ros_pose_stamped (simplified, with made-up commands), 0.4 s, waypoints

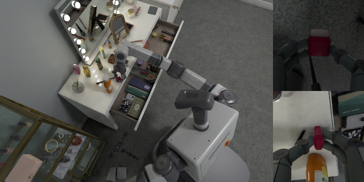R 770 66 787, -6 27 -96, -98 -20 0, 10, tips 0 -14 145, 12 13 146, -12 13 146. L 300 486 221, 1 1 -100, 100 3 1, 34, tips 0 27 144, 12 -25 146, -12 -24 146. Camera 346 321 1727, 26 -28 -92, -69 -72 2
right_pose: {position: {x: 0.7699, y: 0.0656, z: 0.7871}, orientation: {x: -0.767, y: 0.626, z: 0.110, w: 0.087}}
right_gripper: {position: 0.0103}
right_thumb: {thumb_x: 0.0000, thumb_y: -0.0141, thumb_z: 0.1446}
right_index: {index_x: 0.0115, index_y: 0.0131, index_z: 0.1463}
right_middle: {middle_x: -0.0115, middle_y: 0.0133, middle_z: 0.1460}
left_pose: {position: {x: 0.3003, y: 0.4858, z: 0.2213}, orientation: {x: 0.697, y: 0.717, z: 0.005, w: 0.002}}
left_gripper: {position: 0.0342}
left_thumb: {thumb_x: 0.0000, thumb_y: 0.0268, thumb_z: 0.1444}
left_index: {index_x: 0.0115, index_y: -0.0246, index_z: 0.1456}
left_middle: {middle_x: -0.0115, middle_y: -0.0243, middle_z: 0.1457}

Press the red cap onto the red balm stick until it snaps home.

right_pose: {position: {x: 0.7697, y: 0.0657, z: 0.7872}, orientation: {x: -0.767, y: 0.626, z: 0.109, w: 0.087}}
right_gripper: {position: 0.0000}
right_thumb: {thumb_x: 0.0000, thumb_y: 0.0121, thumb_z: 0.1301}
right_index: {index_x: 0.0115, index_y: -0.0093, index_z: 0.1354}
right_middle: {middle_x: -0.0115, middle_y: -0.0084, middle_z: 0.1353}
left_pose: {position: {x: 0.3629, y: 0.5089, z: 0.3709}, orientation: {x: 0.645, y: 0.764, z: 0.001, w: 0.004}}
left_gripper: {position: 0.0194}
left_thumb: {thumb_x: 0.0000, thumb_y: -0.0005, thumb_z: 0.1340}
left_index: {index_x: 0.0115, index_y: -0.0039, index_z: 0.1379}
left_middle: {middle_x: -0.0115, middle_y: -0.0011, middle_z: 0.1376}
